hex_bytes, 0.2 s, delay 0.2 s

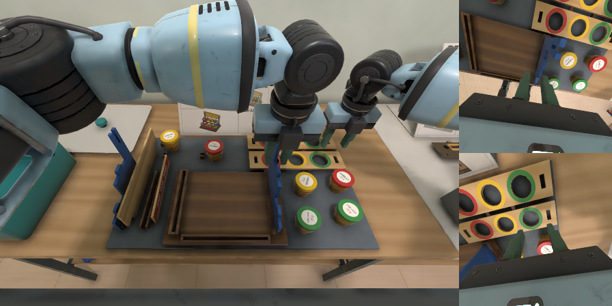R 294 411 382, 1 100 0, 100 -1 -1, 46. L 97 326 260, -1 100 1, 100 1 0, 22. Base. Head 0 50. Camera 520, 0 77 64, 100 0 0

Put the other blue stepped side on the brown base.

80080080080080080094180B5A07EB800800800CBC800800800800800
